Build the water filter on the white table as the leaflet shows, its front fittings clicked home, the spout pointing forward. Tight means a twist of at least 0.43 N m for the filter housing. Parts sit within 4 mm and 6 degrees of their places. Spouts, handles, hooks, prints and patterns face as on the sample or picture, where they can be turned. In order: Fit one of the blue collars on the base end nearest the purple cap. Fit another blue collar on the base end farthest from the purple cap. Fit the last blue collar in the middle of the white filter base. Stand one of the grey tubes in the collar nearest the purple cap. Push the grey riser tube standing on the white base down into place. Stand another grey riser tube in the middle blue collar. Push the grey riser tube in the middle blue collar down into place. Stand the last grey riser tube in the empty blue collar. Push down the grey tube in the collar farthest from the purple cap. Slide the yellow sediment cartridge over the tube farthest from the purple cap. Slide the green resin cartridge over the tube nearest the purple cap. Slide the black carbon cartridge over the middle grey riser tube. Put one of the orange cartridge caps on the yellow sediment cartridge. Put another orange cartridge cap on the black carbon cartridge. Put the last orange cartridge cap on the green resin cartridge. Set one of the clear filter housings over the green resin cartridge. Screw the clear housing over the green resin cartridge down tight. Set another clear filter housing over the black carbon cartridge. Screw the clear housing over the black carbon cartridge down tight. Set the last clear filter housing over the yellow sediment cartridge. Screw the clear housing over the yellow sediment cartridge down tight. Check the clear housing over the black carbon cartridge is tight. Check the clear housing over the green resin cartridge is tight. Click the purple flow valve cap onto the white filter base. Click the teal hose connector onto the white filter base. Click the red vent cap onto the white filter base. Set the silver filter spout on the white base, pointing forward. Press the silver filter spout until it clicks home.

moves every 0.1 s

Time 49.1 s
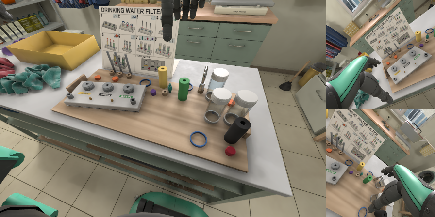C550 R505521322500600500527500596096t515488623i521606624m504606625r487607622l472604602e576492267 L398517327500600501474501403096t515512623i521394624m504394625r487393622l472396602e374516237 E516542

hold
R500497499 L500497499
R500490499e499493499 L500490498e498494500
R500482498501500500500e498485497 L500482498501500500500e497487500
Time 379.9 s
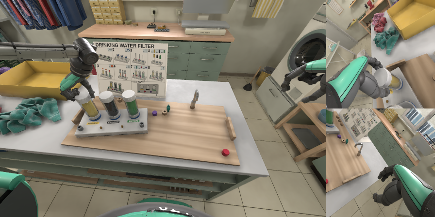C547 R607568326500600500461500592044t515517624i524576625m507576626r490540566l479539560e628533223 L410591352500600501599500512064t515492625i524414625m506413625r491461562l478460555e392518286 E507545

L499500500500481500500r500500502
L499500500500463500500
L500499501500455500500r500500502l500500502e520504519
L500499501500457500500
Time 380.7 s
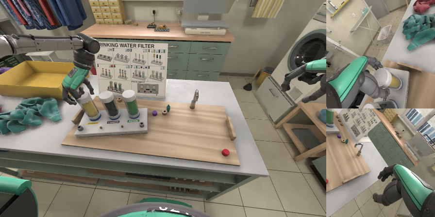C547 R607568326500600500461500592044t515517624i524576625m507576626r490540566l479539560e628533223 L410591352499600501568500573064t515493625i524414625m506413625r490460566l478460559e400521294 E507545

Lt500495500i500505500m501505500
Li500505500
Lt500496500i500505500m500505500
Lt500496500i500505500m500505500
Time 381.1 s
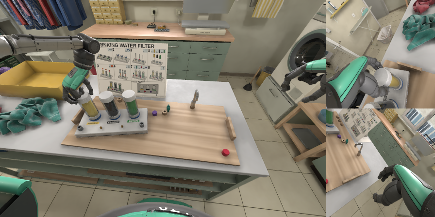C547 R607568326500600500461500592044t515517624i524576625m507576626r490540566l479539560e628533223 L410591352499600501568500573055t515488625i524418625m507418625r490460566l478460559e400521294 E507545

Lt500496500i501500500m499500500
Lt500498500i500501500m500502500
Lt500489499i499505500m500505499r500500498l501500499
Lt501481497i499510499m500510498r500500497l501500497
Lt501479496i499512498m500512497
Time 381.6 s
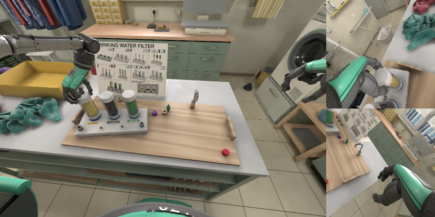C547 R607568326500600500461500592044t515517624i524576625m507576626r490540566l479539560e628533223 L410591352499600501568500573052t515486624i524420626m506419626r490460565l479460558e400521294 E507545

Lt501478496i499513498m500513497r500500497
Lm500513497r500500497l501500498
Ll501499498
Lr500500497l500499498
hold
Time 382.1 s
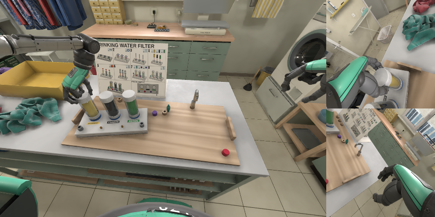C547 R607568326500600500461500592044t515517624i524576625m507576626r490540566l479539560e628533223 L410591352499600501568499573050t515486624i524420625m506420625r490460560l479459554e400521294 E507545

L500499500500503500500r500499497l500500498
L500499500500519500500
L500500500500537500500r500499498l500499498e487492487
L500500500500545500500
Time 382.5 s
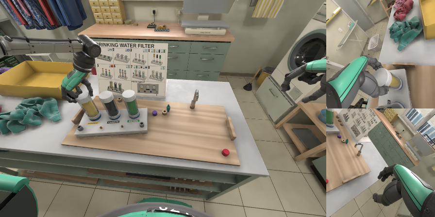C547 R607568326500600500461500592044t515517624i524576625m507576626r490540566l479539560e628533223 L410591352500600501590500544050t515486624i524421625m506420625r490459558l478459552e397519291 E507545

L500500500500543500500t501483497i499509499m500509498r500499499
L500500500500527500500t500494500i500503500m500503500r500500501l500501500
Lt500501500i500499500m500499500l500501501
Li500499500
